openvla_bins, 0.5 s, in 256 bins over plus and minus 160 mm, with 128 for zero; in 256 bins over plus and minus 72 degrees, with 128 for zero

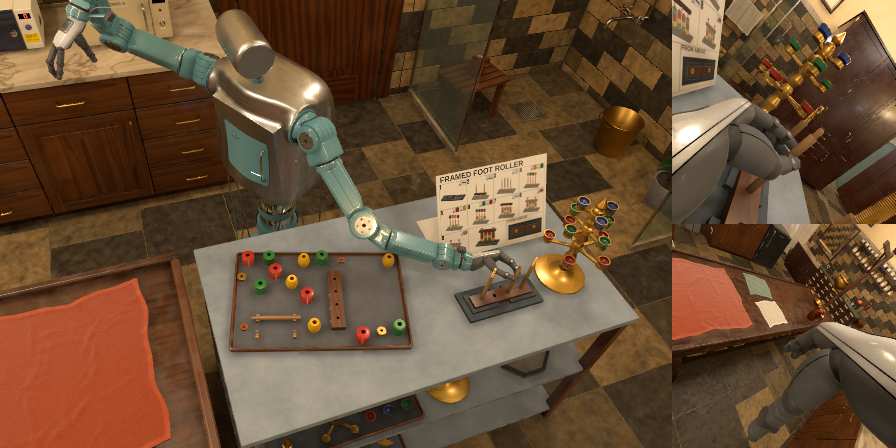R -751 -454 1623, -7 66 75, -64 55 -54, 96, tips 15 -12 123, 21 106 124, 4 106 125. L 549 158 1736, 67 58 -45, -74 47 -49, 7, tips 15 -36 125, 24 -58 125, 7 -58 126. Base. Camera 2281, 7 -66 -75

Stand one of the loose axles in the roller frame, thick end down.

128 128 128 128 128 128 255 128 128 128 128 128 128 128 128 128 128 128 128 128 128 128 30 127 143 132 129 120 130 129 120 131 128 128 128
